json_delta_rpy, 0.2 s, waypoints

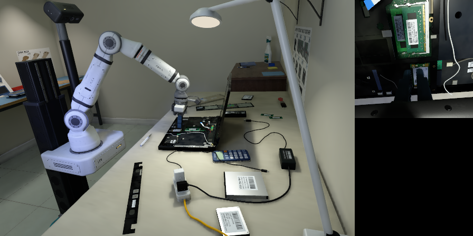R 493 235 41, -14 -2 -99, 18 -98 0, 8. Base. Camera 962 -798 505, -39 85 -35, 92 39 -9

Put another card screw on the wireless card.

{"arm": {"position": {"x": -4.8, "y": 7.9, "z": 6.8}, "rotation": {"roll": -0.4, "pitch": -0.3, "yaw": -3.0}, "grip": 0.10}, "base": {"forward": 0.1, "left": 0.0, "turn_left": 0.0}}
